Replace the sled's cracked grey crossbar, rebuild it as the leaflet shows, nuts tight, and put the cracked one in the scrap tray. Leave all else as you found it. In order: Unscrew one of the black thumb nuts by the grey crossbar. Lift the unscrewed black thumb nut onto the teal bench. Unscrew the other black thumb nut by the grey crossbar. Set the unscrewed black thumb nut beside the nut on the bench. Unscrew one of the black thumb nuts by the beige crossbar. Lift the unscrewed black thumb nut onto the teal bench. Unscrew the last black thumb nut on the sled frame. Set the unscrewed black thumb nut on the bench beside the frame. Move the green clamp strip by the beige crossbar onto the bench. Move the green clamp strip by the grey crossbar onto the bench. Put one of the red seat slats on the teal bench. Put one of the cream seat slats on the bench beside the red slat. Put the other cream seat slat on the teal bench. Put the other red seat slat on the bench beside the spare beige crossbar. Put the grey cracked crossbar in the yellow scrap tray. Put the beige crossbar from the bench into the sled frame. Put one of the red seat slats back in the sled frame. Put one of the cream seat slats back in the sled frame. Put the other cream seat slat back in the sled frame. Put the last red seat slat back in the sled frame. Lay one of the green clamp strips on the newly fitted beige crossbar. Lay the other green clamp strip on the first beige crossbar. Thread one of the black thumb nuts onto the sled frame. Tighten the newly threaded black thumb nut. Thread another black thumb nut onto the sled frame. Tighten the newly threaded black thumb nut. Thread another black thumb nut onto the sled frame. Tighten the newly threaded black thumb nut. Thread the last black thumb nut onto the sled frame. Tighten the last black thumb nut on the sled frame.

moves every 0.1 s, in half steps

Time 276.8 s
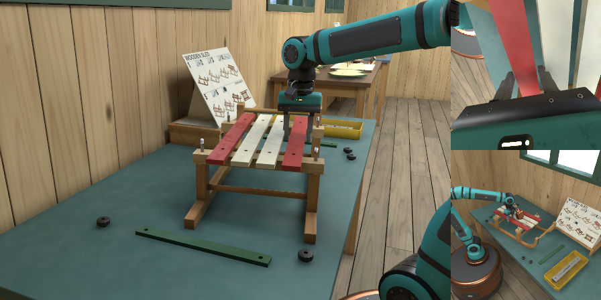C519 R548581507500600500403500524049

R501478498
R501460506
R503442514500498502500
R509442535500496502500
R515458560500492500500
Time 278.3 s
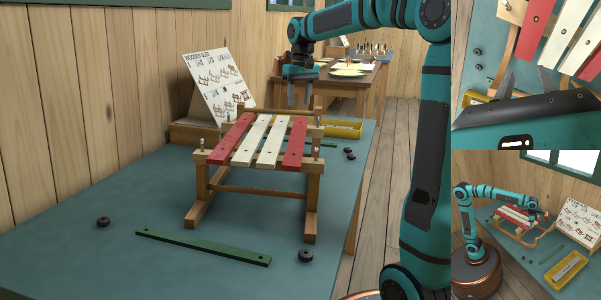C519 R560570570500600499407499464049

R531498649502450501500
R531498648502452501500
R531498645503452499500
R531498645503452499500
R527504635501454498500
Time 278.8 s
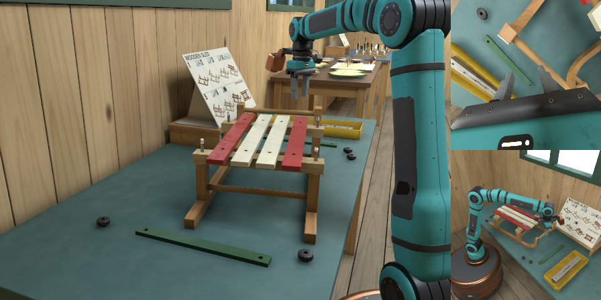C519 R567570604500600499427499431049

R525512617500460500500
R519536589500464500500
R513566561501466502500
R508600536503468500500
R505626516502472499500
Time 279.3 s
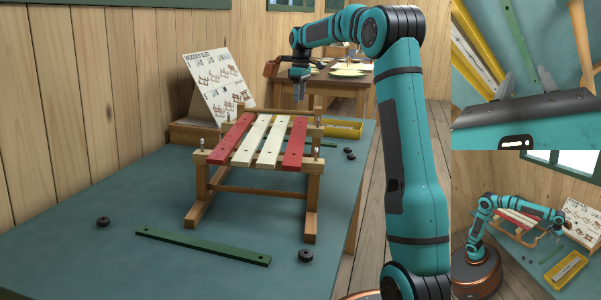C519 R570581624499600499451499413049

R502634503502478499500
R501626497
R500600496501494502500
R501570497
R501540497
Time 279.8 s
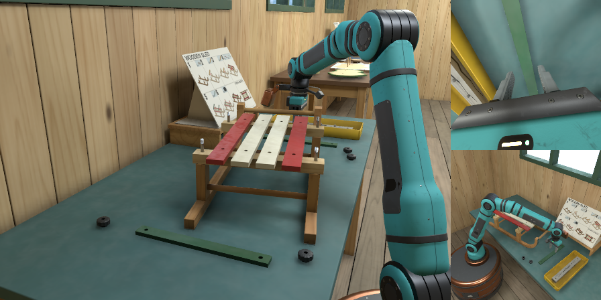C519 R571607625499600500460499408049

hold
R501502497
hold
hold
R501506497500500500497
R503518497
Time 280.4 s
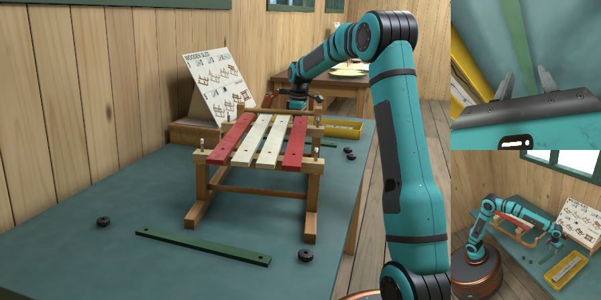C519 R571610625499600500460499408047

R503534497
R503542497
R501538497
R499528498502500499500
R501516497
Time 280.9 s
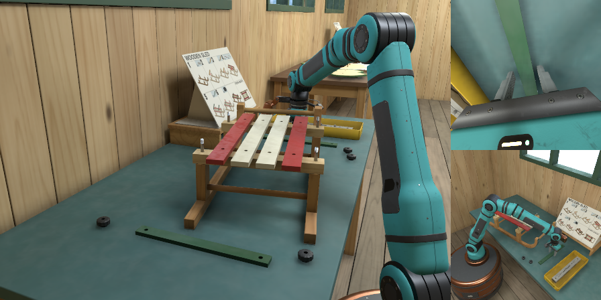C519 R571619624500600500460499408046

hold
hold
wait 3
R499496498
hold
hold
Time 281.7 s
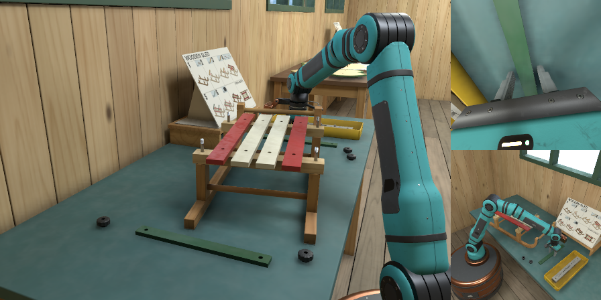C519 R571620624500600500460500408046

R501496497
hold
hold
R501496497500500500460
R501496497500500500460
R501496497500500500466
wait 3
R502494499
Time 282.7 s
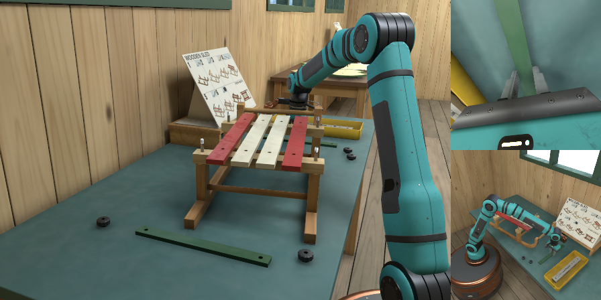C519 R571620624500600500460500408029

R502488499
R502478499
R501466497
R501462497
R501464497
